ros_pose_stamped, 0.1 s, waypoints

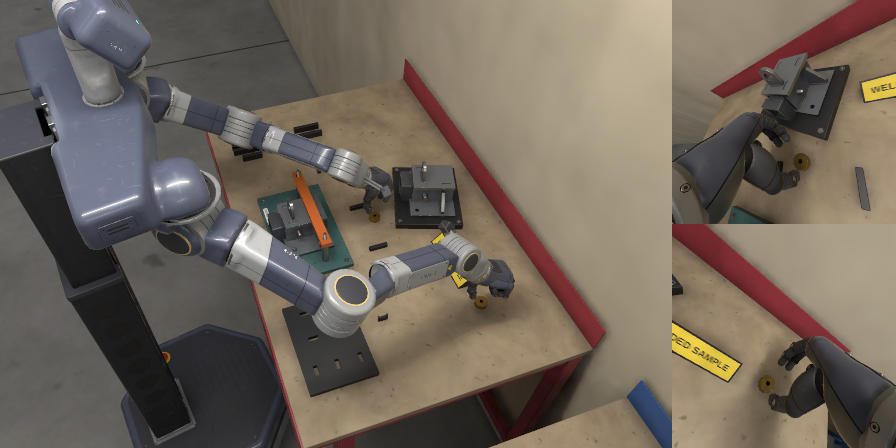R 663 -403 67, 0 0 -100, 99 -17 0, 45, tips 15 17 125, 24 77 125, 6 77 126, -10 41 66, -21 39 60. L 584 -43 69, 0 0 -100, -94 -35 0, 46, tips 15 -16 124, 24 -77 126, 6 -77 125, -10 -40 66, -22 -39 60. Base. Camera -6 -904 1197, 31 57 -76, 88 -48 0
right_pose: {position: {x: 0.6632, y: -0.4030, z: 0.0672}, orientation: {x: -0.764, y: -0.645, z: 0.000, w: 0.001}}
right_gripper: {position: 0.0454}
right_thumb: {thumb_x: 0.0149, thumb_y: 0.0168, thumb_z: 0.1246}
right_index: {index_x: 0.0240, index_y: 0.0769, index_z: 0.1251}
right_middle: {middle_x: 0.0064, middle_y: 0.0774, middle_z: 0.1256}
right_ring: {ring_x: -0.0096, ring_y: 0.0406, ring_z: 0.0665}
right_little: {little_x: -0.0213, little_y: 0.0386, little_z: 0.0599}
left_pose: {position: {x: 0.5839, y: -0.0433, z: 0.0693}, orientation: {x: -0.822, y: 0.569, z: 0.002, w: 0.001}}
left_gripper: {position: 0.0457}
left_thumb: {thumb_x: 0.0153, thumb_y: -0.0163, thumb_z: 0.1243}
left_index: {index_x: 0.0240, index_y: -0.0772, index_z: 0.1256}
left_middle: {middle_x: 0.0060, middle_y: -0.0767, middle_z: 0.1254}
left_ring: {ring_x: -0.0096, ring_y: -0.0403, ring_z: 0.0661}
left_little: {little_x: -0.0216, little_y: -0.0393, little_z: 0.0596}
base: {forward: 0.0000, left: 0.0000, turn_left: 0.000}

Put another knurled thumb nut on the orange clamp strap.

right_pose: {position: {x: 0.6636, y: -0.4010, z: 0.0492}, orientation: {x: -0.765, y: -0.644, z: 0.006, w: -0.005}}
right_gripper: {position: 0.0443}
right_thumb: {thumb_x: 0.0149, thumb_y: 0.0167, thumb_z: 0.1246}
right_index: {index_x: 0.0240, index_y: 0.0770, index_z: 0.1251}
right_middle: {middle_x: 0.0063, middle_y: 0.0768, middle_z: 0.1255}
right_ring: {ring_x: -0.0096, ring_y: 0.0406, ring_z: 0.0659}
right_little: {little_x: -0.0211, little_y: 0.0386, little_z: 0.0600}
left_pose: {position: {x: 0.5829, y: -0.0433, z: 0.0512}, orientation: {x: -0.822, y: 0.569, z: 0.002, w: 0.001}}
left_gripper: {position: 0.0461}
left_thumb: {thumb_x: 0.0155, thumb_y: -0.0160, thumb_z: 0.1243}
left_index: {index_x: 0.0242, index_y: -0.0774, index_z: 0.1258}
left_middle: {middle_x: 0.0060, middle_y: -0.0769, middle_z: 0.1255}
left_ring: {ring_x: -0.0096, ring_y: -0.0403, ring_z: 0.0662}
left_little: {little_x: -0.0212, little_y: -0.0394, little_z: 0.0588}
base: {forward: 0.0000, left: -0.0001, turn_left: 0.000}
